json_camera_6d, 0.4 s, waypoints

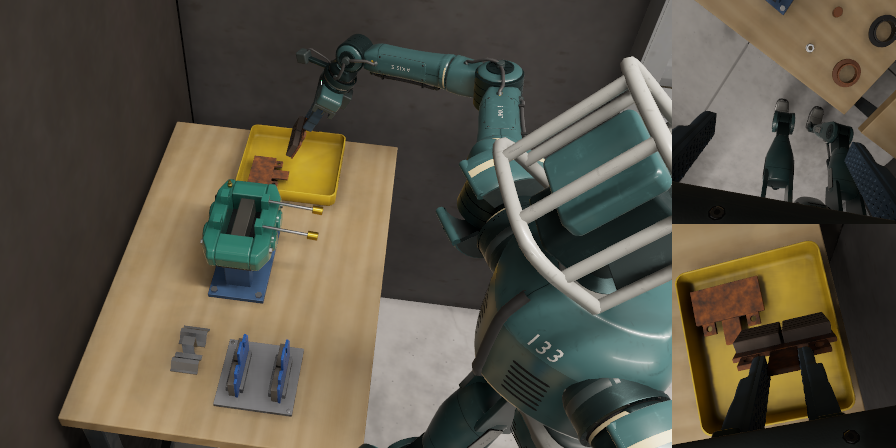R -55 -225 1673, -44 54 72, 14 -75 65, 26. L 19 383 883, -4 66 75, -28 -73 62, 110. Base. Camera 1243, 4 -66 -75
{"right": {"position": [-0.055, -0.225, 1.673], "rotation": [-0.885, -0.387, -0.259, 0.140, -0.751, 0.646], "gripper": 0.026}, "left": {"position": [0.019, 0.383, 0.883], "rotation": [-0.959, 0.189, -0.210, -0.280, -0.732, 0.621], "gripper": 0.110}, "base": [0.000, 0.000, 0.000]}

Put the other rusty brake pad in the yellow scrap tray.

{"right": {"position": [-0.054, -0.201, 1.711], "rotation": [-0.885, -0.382, -0.264, 0.131, -0.751, 0.647], "gripper": 0.022}, "left": {"position": [0.019, 0.383, 0.883], "rotation": [-0.959, 0.189, -0.210, -0.280, -0.732, 0.621], "gripper": 0.110}, "base": [0.000, 0.000, 0.000]}
